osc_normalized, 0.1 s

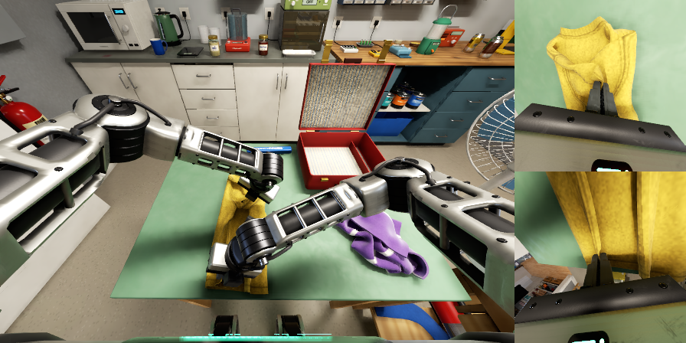R 212 89 24, -9 42 -90, -4 -91 -42, 2. L 443 19 37, 28 23 -93, -43 -83 -34, 3. Base. Head 0 49. Camera 118 0 526, 66 0 -75, 0 -100 0

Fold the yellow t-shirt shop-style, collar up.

[0.001, -0.002, -0.002, 0.004, 0.000, -0.001, 1.00, 0.001, -0.002, -0.004, 0.000, 0.000, 0.000, 0.97, 0.000, 0.000, 0.000, 0.000, 0.000]
